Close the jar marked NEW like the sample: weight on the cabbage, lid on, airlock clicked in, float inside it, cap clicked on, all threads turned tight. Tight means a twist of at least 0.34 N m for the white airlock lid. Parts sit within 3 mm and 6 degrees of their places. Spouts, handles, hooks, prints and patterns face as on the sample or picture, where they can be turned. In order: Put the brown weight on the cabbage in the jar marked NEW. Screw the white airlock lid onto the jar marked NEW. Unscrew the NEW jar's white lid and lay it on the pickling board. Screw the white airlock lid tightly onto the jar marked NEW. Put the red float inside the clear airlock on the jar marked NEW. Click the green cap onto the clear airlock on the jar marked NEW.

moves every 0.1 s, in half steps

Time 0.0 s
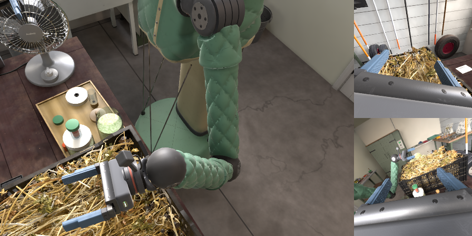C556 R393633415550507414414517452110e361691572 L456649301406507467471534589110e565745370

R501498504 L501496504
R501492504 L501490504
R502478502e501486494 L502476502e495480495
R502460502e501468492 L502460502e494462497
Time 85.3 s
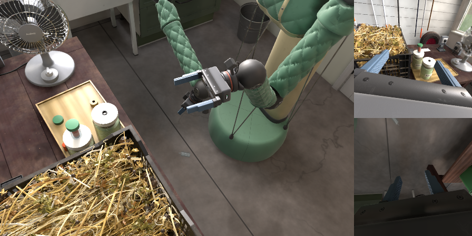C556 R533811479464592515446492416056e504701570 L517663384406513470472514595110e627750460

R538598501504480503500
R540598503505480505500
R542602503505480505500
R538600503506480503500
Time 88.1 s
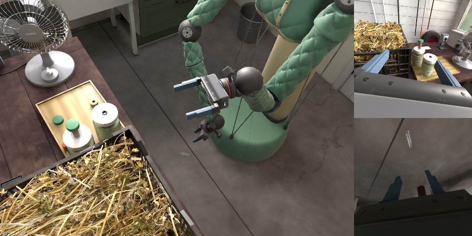C556 R555879479454588508483500401056e538738548 L517672384406513470472514595110e628759460

R500546500e507546497 L502544502e502542502
R502540502e504544499 L501540504e498542500
R500536502e500542500 L501536504e494540497
R500538500e500544498 L501538504e496542499
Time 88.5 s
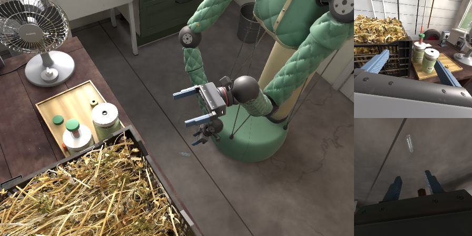C556 R555889480454588508483500401056e539747548 L517682385406513470472514595110e628768461

R500540500e503544496 L500540502e496542499
R500540500e502544498 L500540502e496542497
R500540500e502544498 L502538502e496542497
R500540500e500544498 L502538502e496542497
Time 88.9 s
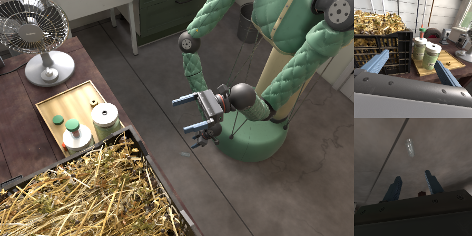C556 R555898479454588508483500401056e539755548 L517691384406513470472514595110e628777461

R500540502e502544498 L502540502e498542500
R500538502e502544498 L502538502e496542499
R500538500e502544498 L502538502e496542499
R500540500e502544498 L502538502e496542497
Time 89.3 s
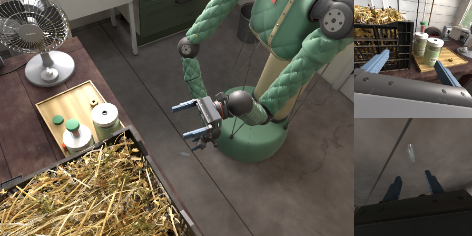C556 R555907479454588508483500401056e539764548 L518699384406513470472514595110e628785461

R500540500e502544498 L500538502e498542498
R500540500e504544499 L499538504e498540500
R500540500e504544499 L501540504e498542500
R502542502e502546498 L502542502e498544500
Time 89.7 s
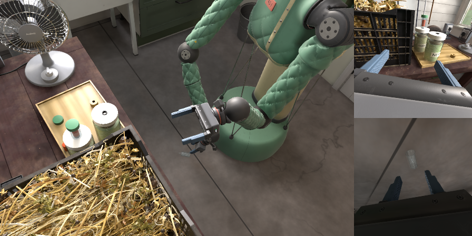C556 R555916479454588508483500401056e539773548 L517708385406513470472514595110e628794461

R500540500e500544498 L502538502e496544497
R500536500e500544500 L502536502e494542497
R500530500e496540501 L502530502e491540494
R500520502e494532501 L500520502e489532492
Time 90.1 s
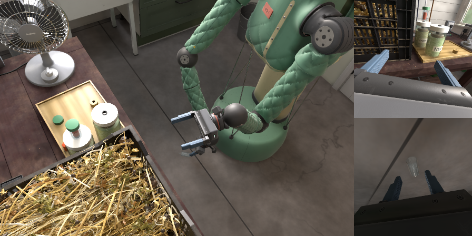C556 R555924479454588508483500401056e538782548 L518717384406513470472514595110e627803460

R500510500e498518500 L500508502e493516495
hold
hold
hold
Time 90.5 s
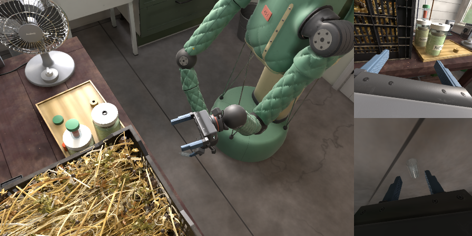C556 R555925479454588508483500401056e537784549 L517718384406513470472514595110e627805460

hold
R487514502
R477530504
R469540505500502500500
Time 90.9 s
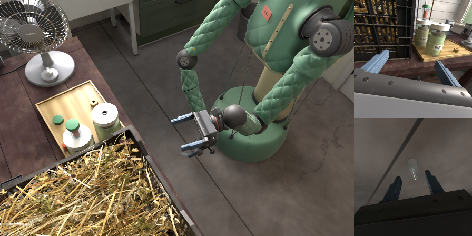C556 R552928480454588508483500401056e539785548 L517718384406513470472514595110e627805460

R471540503
R477536502
R487532502
R492526501
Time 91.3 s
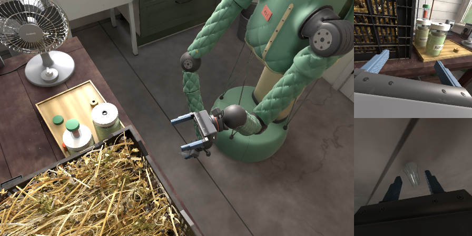C556 R548936480454588508482500402056e544787546 L517718384406513470472514595110e627805460

R494522501
R498512500
hold
R500498500
R500498502500500500464
